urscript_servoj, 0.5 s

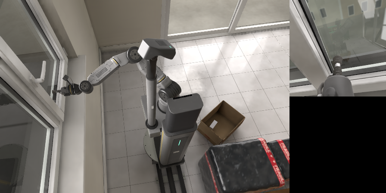R joints -36 54 75 91 17 -34 -67, 139 706 1175, 7 100 1, 100 -7 0, 40. Torso joints 450. Base. Camera -622 282 2154, 52 -9 -85, -21 -98 -3
servoj([-0.6318, 0.9393, 1.3103, 1.5806, 0.3001, -0.5882, -1.1662])
rq_move(0)
set_torso([0.450])
set_base([0.000, 0.000, 0.0000])

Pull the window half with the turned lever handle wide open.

servoj([-0.7300, 1.0241, 1.2599, 1.4508, 0.2599, -0.5616, -1.1867])
rq_move(255)
set_base([0.000, 0.000, 0.0003])
